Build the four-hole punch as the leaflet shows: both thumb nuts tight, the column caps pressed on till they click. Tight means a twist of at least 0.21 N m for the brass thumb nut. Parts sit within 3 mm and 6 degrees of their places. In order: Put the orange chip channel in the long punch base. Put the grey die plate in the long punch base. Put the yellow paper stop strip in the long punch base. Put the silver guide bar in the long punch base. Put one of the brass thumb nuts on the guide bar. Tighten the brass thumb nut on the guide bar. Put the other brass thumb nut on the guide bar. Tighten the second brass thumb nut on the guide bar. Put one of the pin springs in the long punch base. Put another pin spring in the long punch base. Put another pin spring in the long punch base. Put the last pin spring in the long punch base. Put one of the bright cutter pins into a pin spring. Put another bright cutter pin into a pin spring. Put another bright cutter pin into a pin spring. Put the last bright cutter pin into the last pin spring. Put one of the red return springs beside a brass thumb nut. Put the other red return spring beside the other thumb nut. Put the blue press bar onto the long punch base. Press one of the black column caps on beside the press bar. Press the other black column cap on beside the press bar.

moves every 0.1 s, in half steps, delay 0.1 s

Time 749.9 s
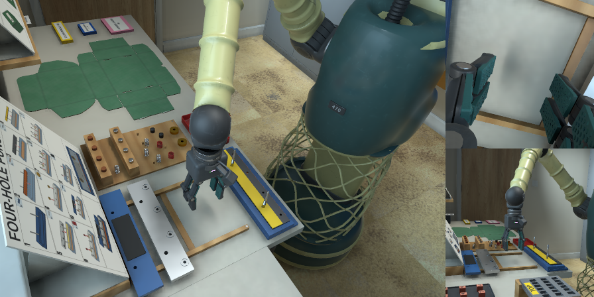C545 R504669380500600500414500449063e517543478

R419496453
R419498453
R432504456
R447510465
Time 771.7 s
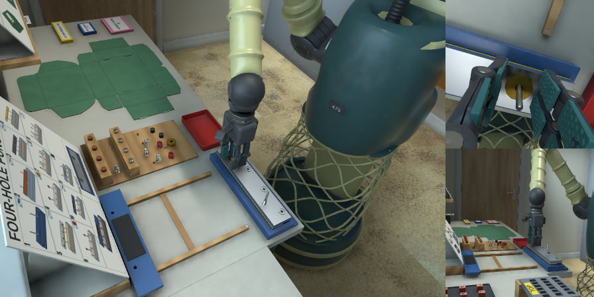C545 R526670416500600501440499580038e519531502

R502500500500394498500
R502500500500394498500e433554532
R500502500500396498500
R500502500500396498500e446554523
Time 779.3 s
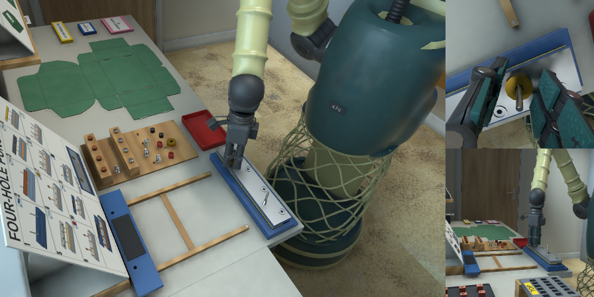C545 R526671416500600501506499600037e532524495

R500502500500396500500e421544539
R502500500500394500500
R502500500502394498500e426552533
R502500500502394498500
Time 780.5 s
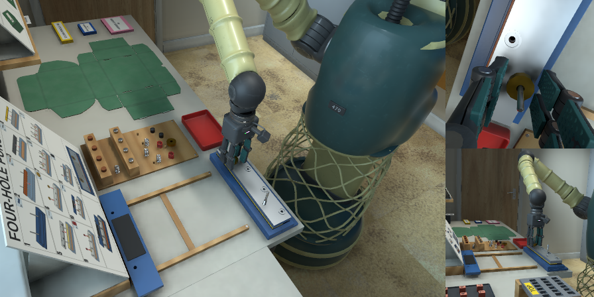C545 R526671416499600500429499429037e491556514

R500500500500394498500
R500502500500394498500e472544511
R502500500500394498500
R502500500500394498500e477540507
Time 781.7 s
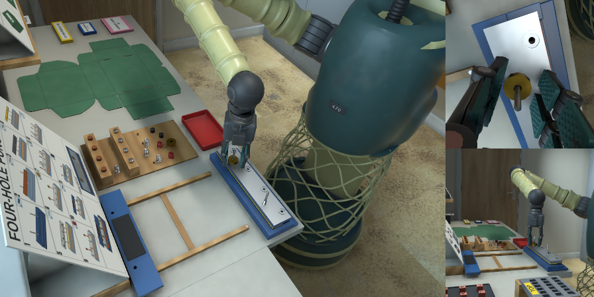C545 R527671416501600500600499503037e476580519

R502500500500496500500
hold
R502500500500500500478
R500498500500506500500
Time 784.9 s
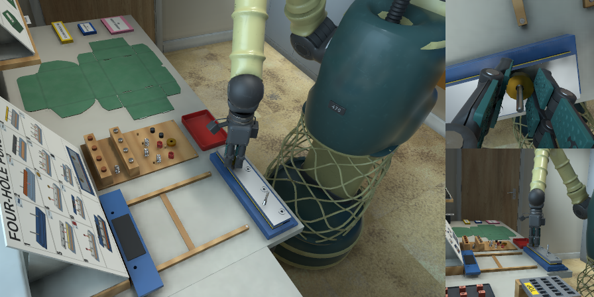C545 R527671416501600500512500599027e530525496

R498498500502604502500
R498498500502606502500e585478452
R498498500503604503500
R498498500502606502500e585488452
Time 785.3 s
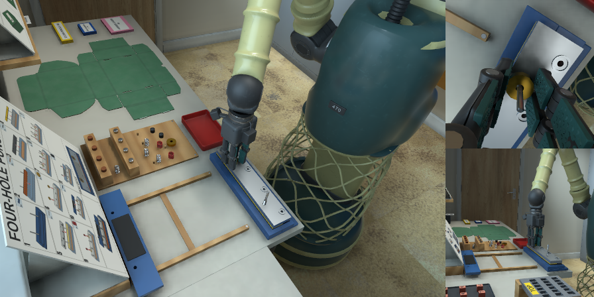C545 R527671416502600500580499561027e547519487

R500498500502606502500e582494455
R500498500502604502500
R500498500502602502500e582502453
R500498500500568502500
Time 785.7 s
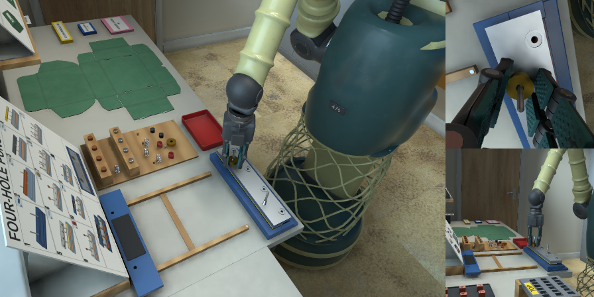C545 R527671416502600499599498484027e565518477

R500498500500526502500
hold
hold
R500498500502492502515
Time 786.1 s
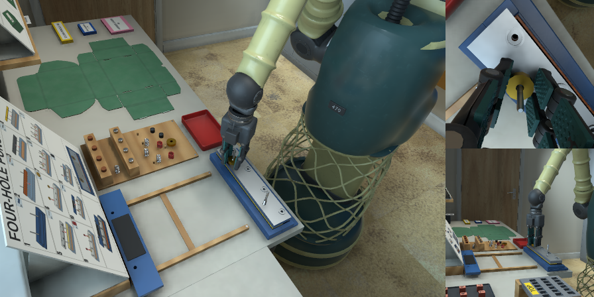C545 R527671416501600499589498455027e571518473

R500498500502478502511
R500498500500444502500e460496523
R500500502500412500500
R500502502500398498500
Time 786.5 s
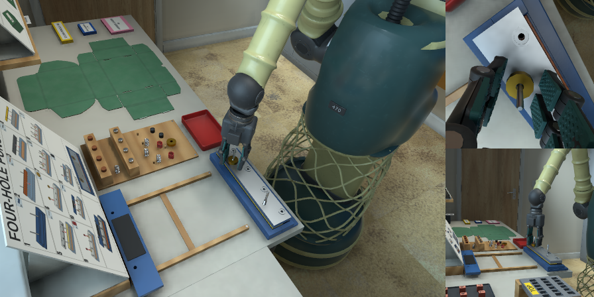C545 R527671416500600500597500475038e567518475

R500500500500394498500e422506544
R502500500500394500500e418510547
R500500500500396500500
R500500500500396500500
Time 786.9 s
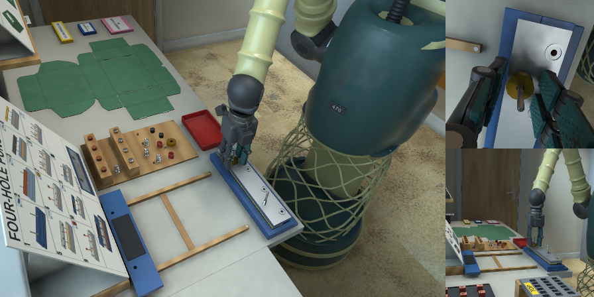C545 R527671416501600500585499552038e550519485

R502500500502394498500e416524544
R502500502502394498500
R498500500500394498500e416534544
R500500500500396500500e418540543
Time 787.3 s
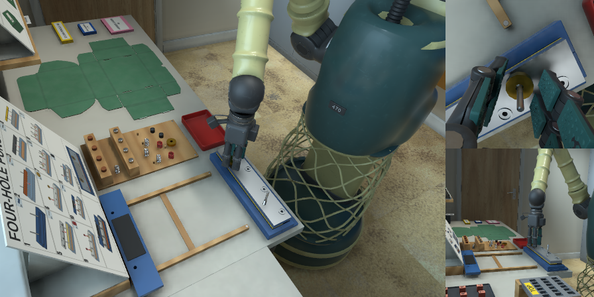C545 R527671416500600501521499598038e533524494

R502500500500396500500
R500500500500394498500e423546538
R502500500500394498500
R500502500500396498500e429552533
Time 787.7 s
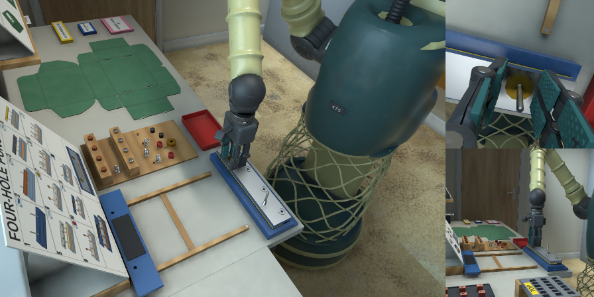C545 R526671416499600500444499583038e516533503

R502500500500394500500
R502500500500394498500e440554526
R502500500502394498500e442556525
R500502500500396500500
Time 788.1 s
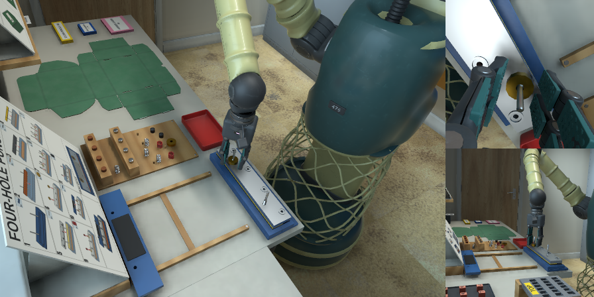C545 R527671416499600500401499516038e502544510

R502500500500396498500e455550518
R504498499500394498500
R500502500500394498500e460550515
R500502500500394498500
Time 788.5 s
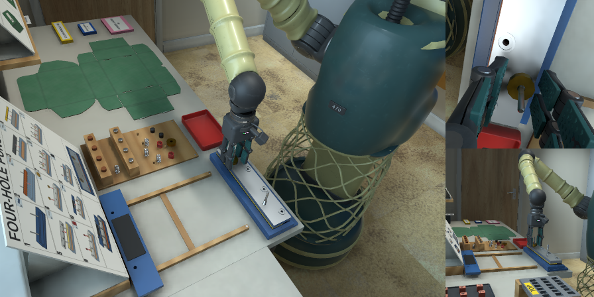C545 R527671416500600499420499441038e492555514

R502500500500394498500e468546513
R502500500500394498500
R500500500500394500500e474542510
R502500500500394500500
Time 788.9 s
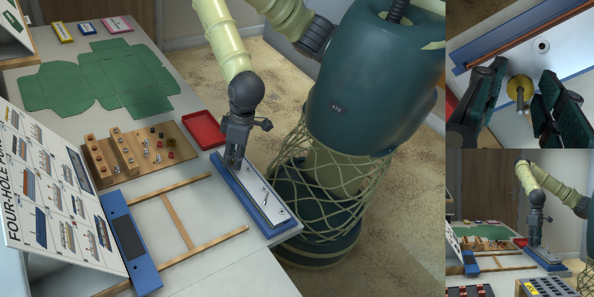C545 R526671416500600499487499401038e485565517

R502500500500394498500e477540507
R502500500500396498500
R500500500500398498500e481534506
R502500500500398498500
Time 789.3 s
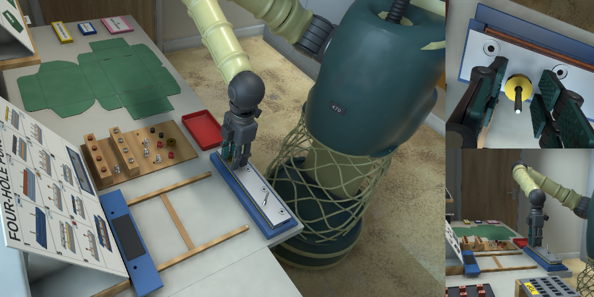C545 R526671416500600500562500422038e480573518

R502500500500398498500e484532504
R502500500500400498500
R500500500500400498500e486530503
R500500498500430500500
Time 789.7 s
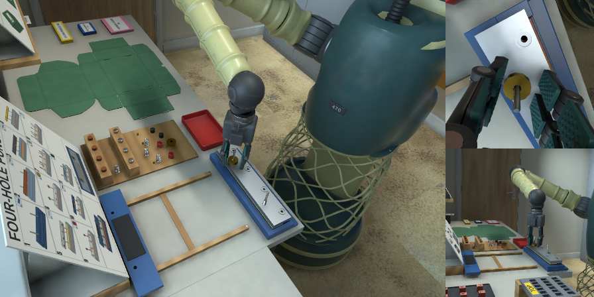C545 R527671416501600500599499487038e477580519

R500502500500472500500
hold
hold
R500498500500508500478
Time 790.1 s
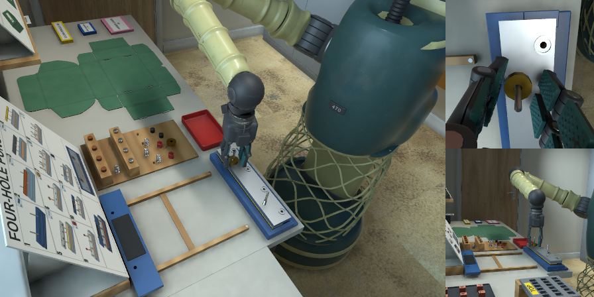C545 R526671416501600500598499519038e475582519

R500498500500522500500
R502500500500554500500e506488499
R504500501500586502500
R504500501500602502500e513472495
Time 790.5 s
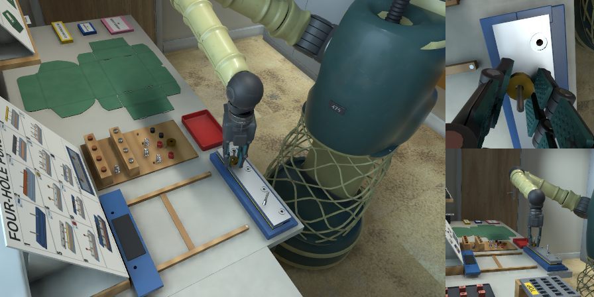C545 R526671416501600500600499498026e476581519

R504500501500606502500
R504500501502604500500e515472494
R504500501502606500500
R504500501500606502500e519466494
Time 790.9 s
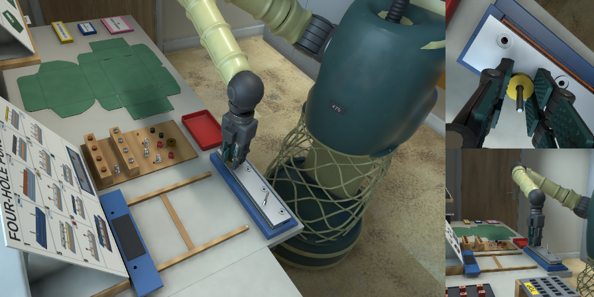C545 R526671416500600499571499429025e479574519

R504500501500604502500
R502500500502604500500e521464491
R502500500502606500500e522464489
R502500502502606502500e526460488
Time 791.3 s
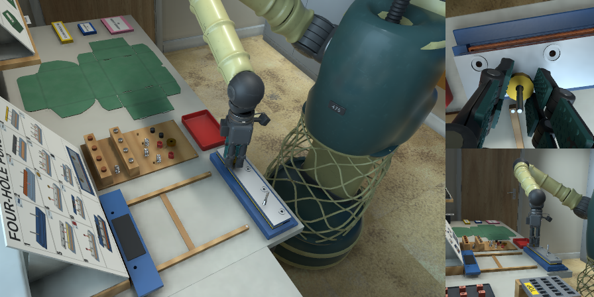C545 R526671416500600499499499400025e483567517

R502500502502604502500
R502500502500606502500e533456484
R502500502500608502500
R502500502502608502500e539452481
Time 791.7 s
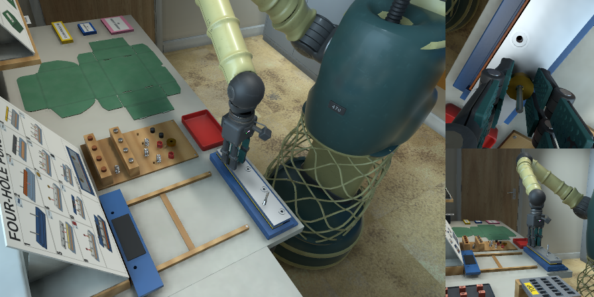C545 R526671416500600499427499431025e490557515

R502500502502610502500
R502500502500610502500e548448477
R500500502500610502500
R500500502502610502500e559446472
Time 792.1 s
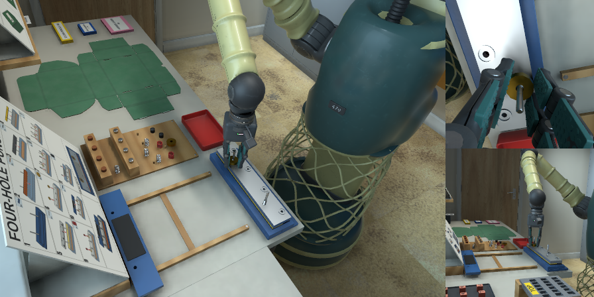C545 R526671416499600499400500507025e499547511

R500500500502610502500
R500500500502610502500e570446466
R500500500501610504500e574448463
R500500502501610504500
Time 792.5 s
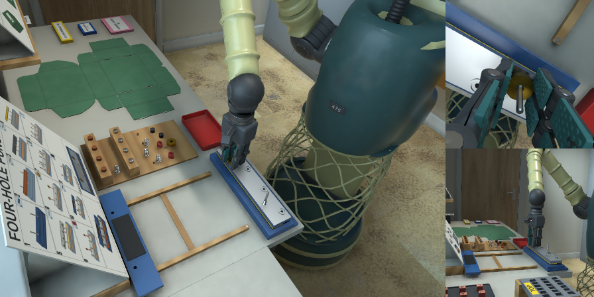C545 R526671416501600500438500578025e512535505

R500500500502610502500e584452456
R500500500502608502500e582458455
R500500500503610503500
R500500500503608503500e589468451
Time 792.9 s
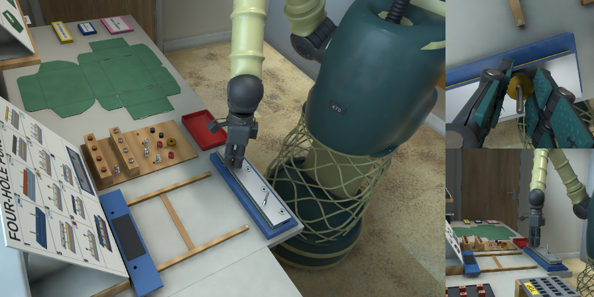C545 R527671416501600500516500599025e529526496

R500498500502608502500
R500498500500610502500e586478454
R500498500500608502500
R500498500502608502500
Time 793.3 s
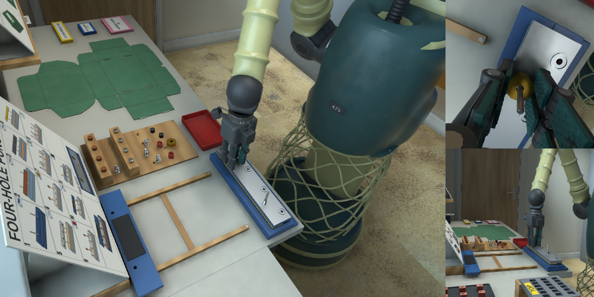C545 R527672416502600500584499554025e547520487

R500498500502608502500e589492449
R500498498501588504500e569496462
R500498498501546504500
hold
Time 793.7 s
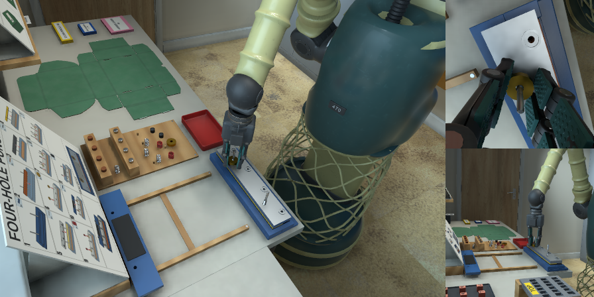C545 R527672416501600500598499481025e563518477

hold
R500498500500492500514e500500500
R500498500500480500513e502500500
R500500500500452500500e486500509
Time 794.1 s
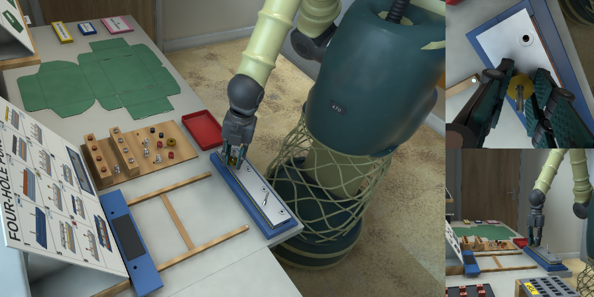C545 R527671416501600500598499478027e565518476

R500500500500424498500
R498500500500414498500
R500500500500414500500e427506541
R502500500500412500500
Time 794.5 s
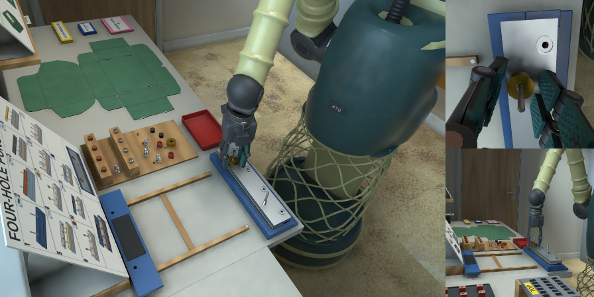C545 R526671416501600500596499526038e557518481

R500500502500410498500
R500500502500410498500e429518539
R502500500500410500500
R500500500500408500500e426526537
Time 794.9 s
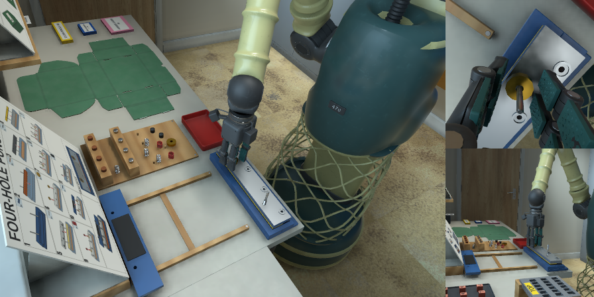C545 R527671416501600500558499582038e541521490

R500500500502408500500
R500502500502408498500e426534537
R502500500500410498500
R500500500500436500500e450528526
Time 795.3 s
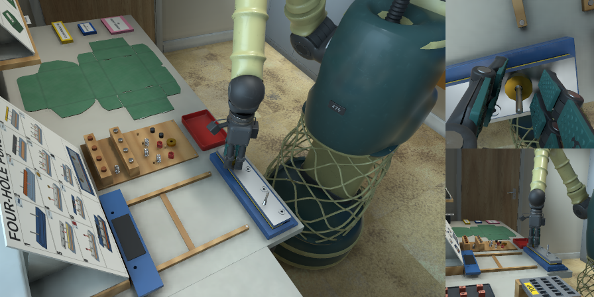C545 R526671416500600501491499600038e526527498

R500500500500474500500
hold
hold
R502498500500508500478
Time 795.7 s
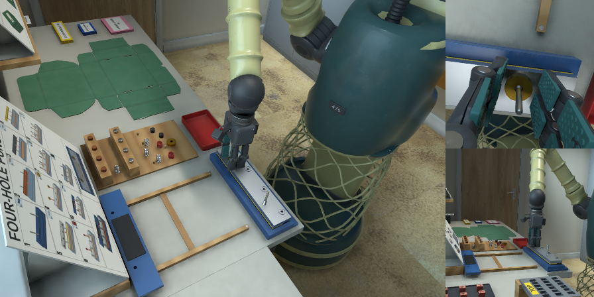C545 R526672416500600501463499593038e519531501

R500500500500516500500
R500500500500520500500
R500500502500518500500
R500500502500512500500
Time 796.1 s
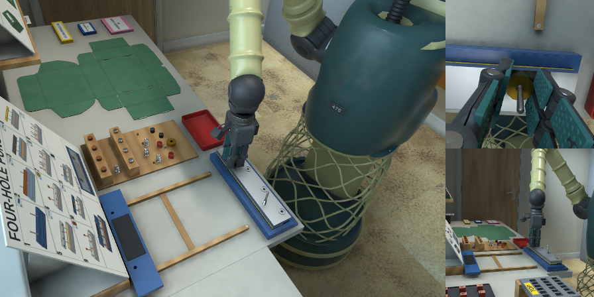C545 R526671416500600500471500596026e521530500

hold
hold
R500500500500518500500
R500500500500530500500
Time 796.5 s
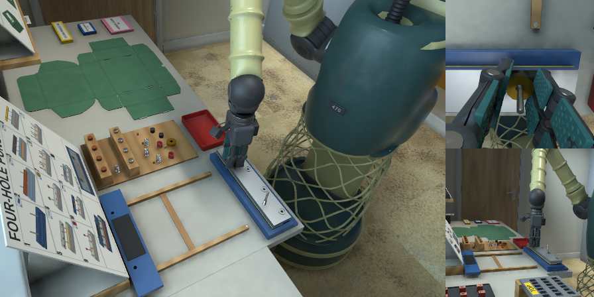C545 R526671416500600500476500597026e522529500

R500500500500522502500
R500500500500510502500
hold
hold
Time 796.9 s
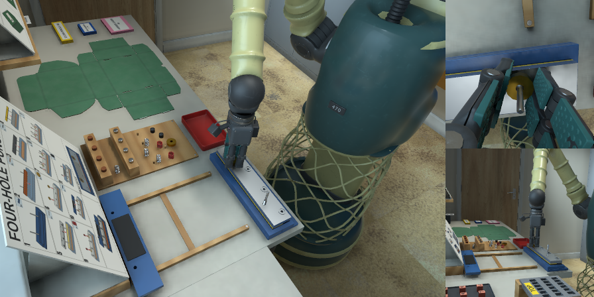C545 R527671416500600500488500599026e525527498

R500500500502504500514
hold
hold
hold
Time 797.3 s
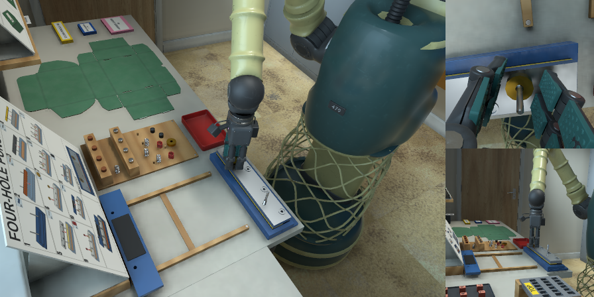C545 R526672416500600501490499599040e525527498

R500492500
R500480500e500494516
R498458502e500490535
R495432505500498500500e504484552
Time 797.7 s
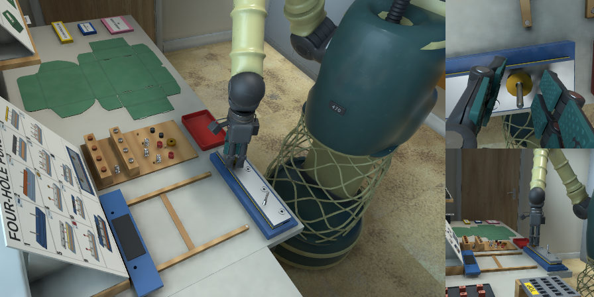C545 R526668416500600501490499600040e526527499

R480428511500494500500e494486565
R456446522500488500500e477500569
R434476534500482500500e461516564
R421506539500480500500e449526557
